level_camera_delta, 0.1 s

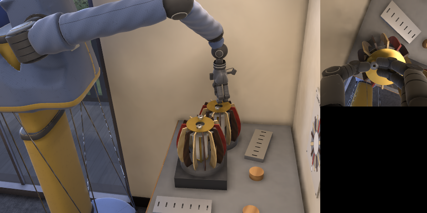R 222 844 1459, 0 100 0, 16 0 -99, 13, tips 0 -19 157, 15 15 159, -15 19 160. Base. Camera 1071, -5 51 86, 100 10 0

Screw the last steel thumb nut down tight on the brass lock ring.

R502501501500551500487t500504498i500498499m500493497 B500500500
